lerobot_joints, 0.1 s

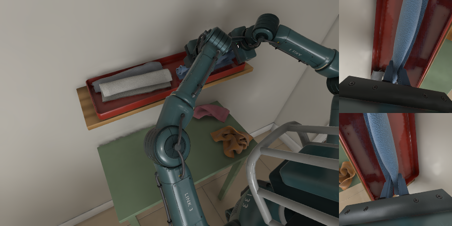R joints 139 31 -106 75 -79 83 -48, 568 -182 404, 62 0 -79, 79 1 62, 14. L joints 135 2 -100 56 100 -86 -37, 566 -6 405, 62 1 -78, -78 0 -62, 12. Torso joints 250. Base. Camera 53 316 836, 60 -29 -75, -44 -90 -1
{"right_j1.pos": 138.9, "right_j2.pos": 30.5, "right_j3.pos": -105.5, "right_j4.pos": 75.3, "right_j5.pos": -78.5, "right_j6.pos": 82.8, "right_j7.pos": -47.7, "right_grip.pos": 12, "left_j1.pos": 134.8, "left_j2.pos": 2.0, "left_j3.pos": -99.6, "left_j4.pos": 56.3, "left_j5.pos": 100.1, "left_j6.pos": -86.3, "left_j7.pos": -36.7, "left_grip.pos": 11, "t1.pos": 249.8, "forward.pos": 0.0, "left.pos": 0.0, "turn_left.pos": 0.0}

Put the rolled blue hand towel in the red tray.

{"right_j1.pos": 136.3, "right_j2.pos": 29.5, "right_j3.pos": -106.0, "right_j4.pos": 73.1, "right_j5.pos": -81.8, "right_j6.pos": 78.4, "right_j7.pos": -48.3, "right_grip.pos": 10, "left_j1.pos": 132.3, "left_j2.pos": 0.9, "left_j3.pos": -100.5, "left_j4.pos": 53.5, "left_j5.pos": 96.5, "left_j6.pos": -82.5, "left_j7.pos": -37.9, "left_grip.pos": 9, "t1.pos": 249.8, "forward.pos": 0.0, "left.pos": 0.0, "turn_left.pos": 0.0}
